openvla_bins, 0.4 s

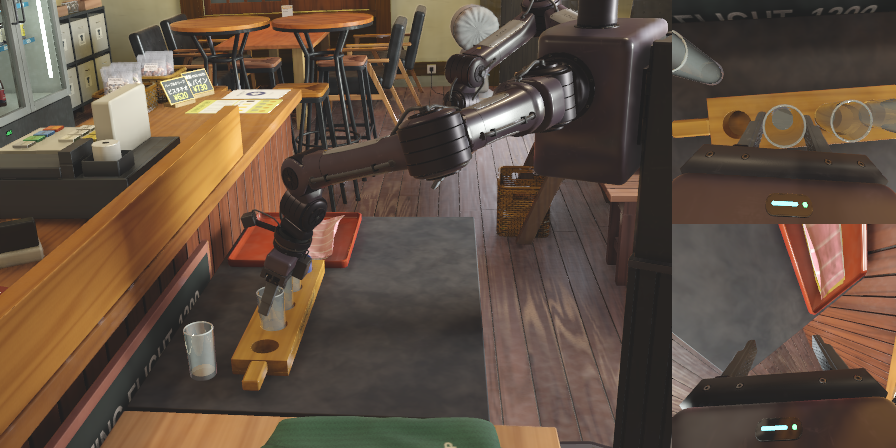R 209 -125 1967, -39 74 55, -77 -59 25, 80. L -123 145 1508, -31 84 43, 29 -35 89, 52. Base. Camera 744, -5 -93 -35

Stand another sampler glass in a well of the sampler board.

128 128 128 128 128 128 186 128 128 129 128 128 128 176 128 128 128
